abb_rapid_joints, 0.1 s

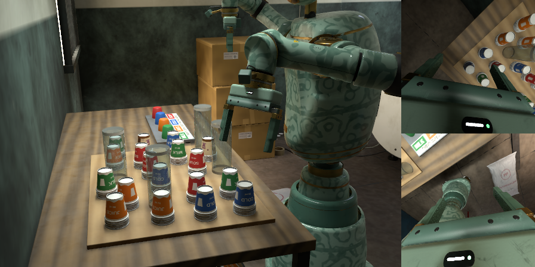R joints 146 63 -103 126 -101 125 -160, 350 -263 327, 0 0 -100, 0 -100 0, 110. L joints 100 107 -78 121 114 -111 99, 347 563 214, 22 27 -94, 77 -64 0, 110. Torso joints 272. Base. Camera 419 1427 519, 3 -95 -31, -100 -3 -2
T_ROB_R: MoveAbsJ [146.1,62.6,-102.9,126.3,-100.5,125.1,-159.6], vmax, fine, tool0;
T_ROB_R: g_MoveTo 110.0;
T_ROB_L: MoveAbsJ [100.2,107.0,-78.4,120.7,114.0,-111.1,98.6], vmax, fine, tool0;
T_ROB_L: g_MoveTo 110.0;
Set_torso [272.3];
Set_base [0.0,0.0,0.0];

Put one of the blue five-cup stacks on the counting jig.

T_ROB_R: MoveAbsJ [146.1,62.6,-102.8,126.3,-100.4,125.1,-159.5], vmax, fine, tool0;
T_ROB_L: MoveAbsJ [100.3,107.1,-78.4,120.7,113.9,-111.0,98.6], vmax, fine, tool0;
Set_base [25.3,-15.6,-3.3];
